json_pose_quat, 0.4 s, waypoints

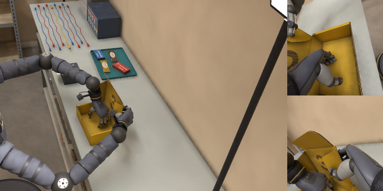R 670 -81 154, -11 91 -40, 97 19 17, 24, tips 15 26 123, 21 63 125, 4 66 124, -12 63 122, -27 65 109. L 571 1 26, -21 20 -96, -47 84 28, 56, tips 15 -11 125, 20 -83 125, 4 -82 125, -12 -83 122, -28 -85 109. Base. Camera 215 -1194 1260, 36 68 -64, 92 -39 10
{"right": {"position": [0.670, -0.081, 0.154], "rotation": [0.375, -0.495, -0.675, -0.400], "gripper": 0.024, "thumb": [0.015, 0.026, 0.123], "index": [0.021, 0.063, 0.125], "middle": [0.004, 0.066, 0.124], "ring": [-0.012, 0.063, 0.122], "little": [-0.027, 0.065, 0.109]}, "left": {"position": [0.571, 0.001, 0.026], "rotation": [0.075, 0.255, -0.956, -0.124], "gripper": 0.056, "thumb": [0.015, -0.011, 0.125], "index": [0.020, -0.083, 0.125], "middle": [0.004, -0.082, 0.125], "ring": [-0.012, -0.083, 0.122], "little": [-0.028, -0.085, 0.109]}, "base": [0.000, 0.000, 0.000]}

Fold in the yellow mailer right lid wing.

{"right": {"position": [0.673, -0.081, 0.152], "rotation": [0.375, -0.496, -0.674, -0.399], "gripper": 0.006, "thumb": [0.016, 0.039, 0.121], "index": [0.021, 0.057, 0.123], "middle": [0.004, 0.062, 0.124], "ring": [-0.012, 0.059, 0.122], "little": [-0.028, 0.062, 0.109]}, "left": {"position": [0.569, 0.004, 0.012], "rotation": [0.088, 0.251, -0.954, -0.139], "gripper": 0.066, "index": [0.020, -0.082, 0.125], "middle": [0.004, -0.102, 0.128]}}
